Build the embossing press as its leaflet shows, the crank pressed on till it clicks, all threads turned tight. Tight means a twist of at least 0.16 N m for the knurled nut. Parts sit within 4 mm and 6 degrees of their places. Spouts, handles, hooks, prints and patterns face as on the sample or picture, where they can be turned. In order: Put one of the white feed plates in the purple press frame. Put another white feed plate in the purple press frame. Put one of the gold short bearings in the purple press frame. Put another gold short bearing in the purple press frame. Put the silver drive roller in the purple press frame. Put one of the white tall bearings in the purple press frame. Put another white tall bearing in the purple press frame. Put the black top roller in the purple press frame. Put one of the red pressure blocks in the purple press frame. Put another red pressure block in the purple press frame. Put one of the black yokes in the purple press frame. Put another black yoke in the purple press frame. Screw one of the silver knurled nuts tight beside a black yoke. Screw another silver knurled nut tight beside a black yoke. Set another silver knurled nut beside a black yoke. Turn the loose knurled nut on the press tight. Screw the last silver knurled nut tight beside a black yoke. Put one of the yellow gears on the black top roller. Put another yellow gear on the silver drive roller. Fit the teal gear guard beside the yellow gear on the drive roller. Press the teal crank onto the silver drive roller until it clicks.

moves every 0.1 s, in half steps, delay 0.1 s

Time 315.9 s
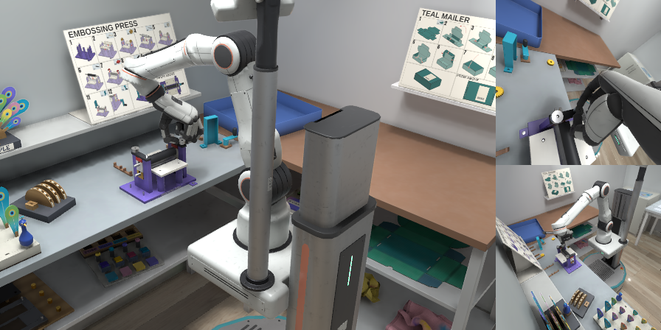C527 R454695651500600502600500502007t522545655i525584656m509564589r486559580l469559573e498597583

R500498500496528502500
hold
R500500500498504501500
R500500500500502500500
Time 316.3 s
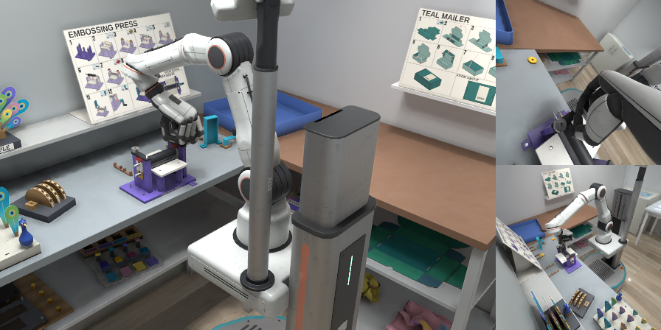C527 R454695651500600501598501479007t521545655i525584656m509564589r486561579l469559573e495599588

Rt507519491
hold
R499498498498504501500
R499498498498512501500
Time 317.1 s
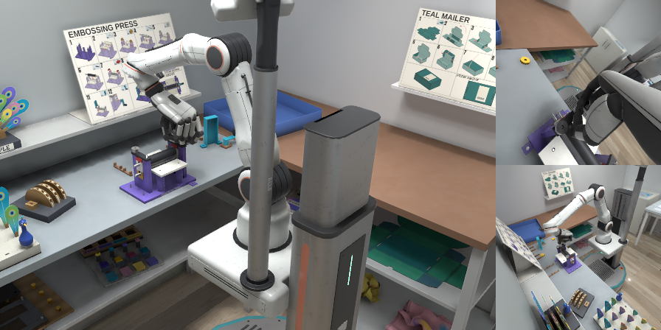C527 R454695651500600500595500469007t521545655i525584656m509564589r486561579l469559573e494600589

hold
Rt506515494i503487494
Rt502505498i501495498
R500498500t500499500i499500500
Rt500499500i499501500
Rt500498500
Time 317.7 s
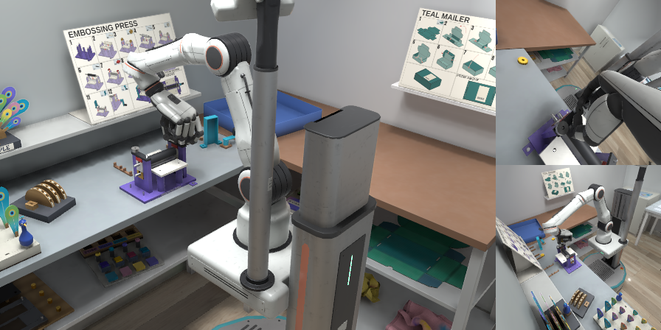C527 R454695651500600500594500467010t521544655i525586657m509564589r486561579l469559573e493600590

Rt501498499i500501499
Rt501495499i499506499m500499502r500499502l500499502
Rt502494500i499509499m500499508r500496505l500500504
Rt502497501i499508500m500497510r500497508l500499505
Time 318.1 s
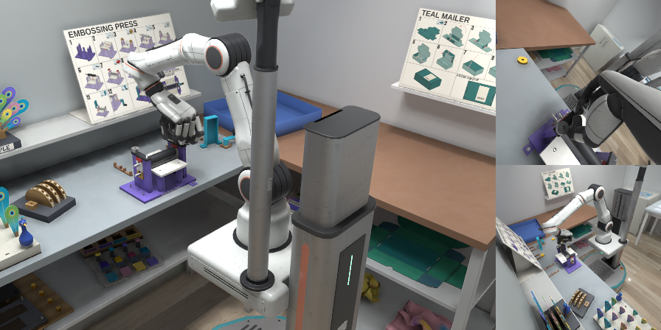C527 R454695651500600500594500467015t522540654i525590656m509563591r486560581l469559574e493600590

Rt502500500i500503500m500499510r500499505l502496505
Ri500499500m500500507r500500503l501497506
R502490499m500501505r500500503l501499505
R502480499l500501504
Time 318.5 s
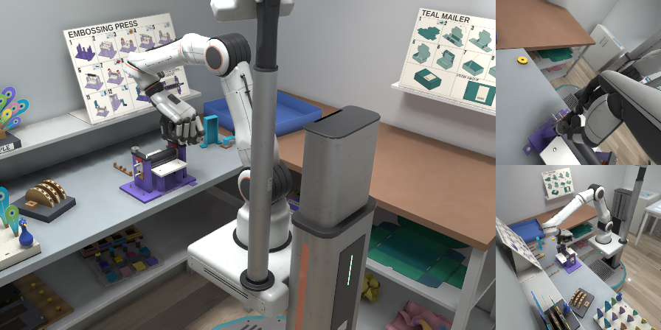C527 R453695651500600500594500466018t524538654i524595656m509562603r486557588l469555581e493600590

R502464499r500500503l501500503
R504452498r500500503
R502454499r500500503
R502466499
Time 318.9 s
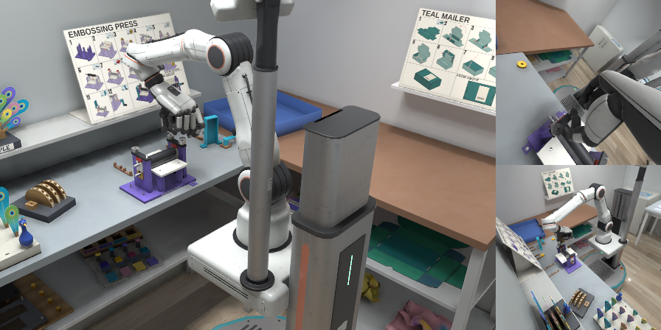C527 R454687651500600500594500467018t524539654i524594656m509562605r486557592l470555585e495599589

R502482499m500500501
Rr500500501
hold
hold
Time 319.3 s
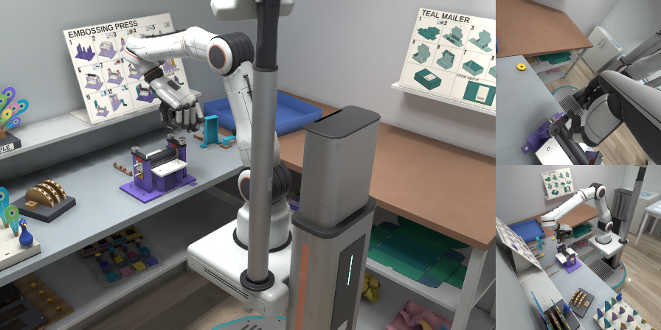C527 R454683651500600500594500466018t524539654i524594656m509562605r486557594l470555585e495599588

Rt500500501i500501501
Rt518509504i499513507m499499506r500500502
Rt551533499i496549511m497513543r499500524l500499506
Rt564559482i503586494m496573572r494538568l495510541
Rt546575461i514580479m497636541r489612563l482558562
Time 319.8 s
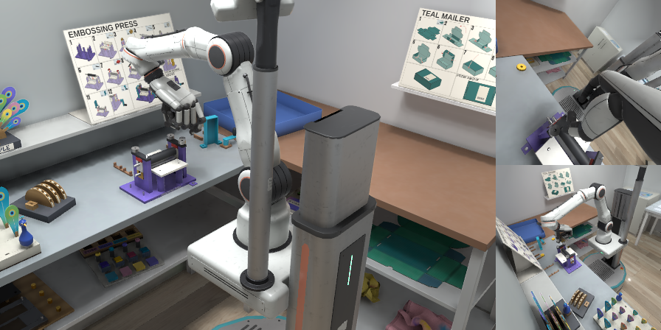C527 R454684651500600500594500466017t549550659i522616666m508561622r486556602l470555587e495599588

Rt506575451i512546478m501629493r491636516l470609529
Rt487549466i510517487r496599473l478599493
Rt486521486i505509492r501525487l494547482
Rt493503501i504500500m500497502r500502499l500513489
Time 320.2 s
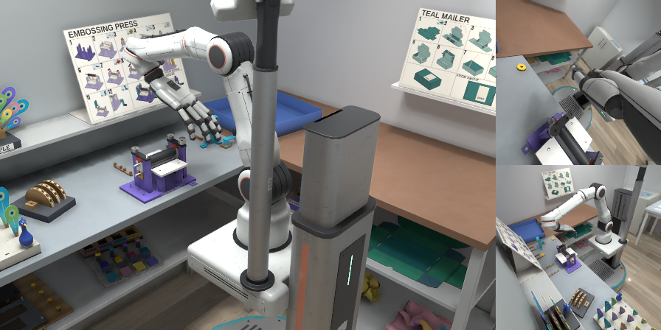C527 R454683651500600500594500467039t589641608i535696645m506707655r475692650l443657636e495599588

Rt494489515i503486513m500430528r501469519l502493505
Rt485478523i503466526m500363499r506397512l510440520
Rt473472522i502463525m501369438r510365457l523392490
Rt473478515m503429419r508407420l522405443
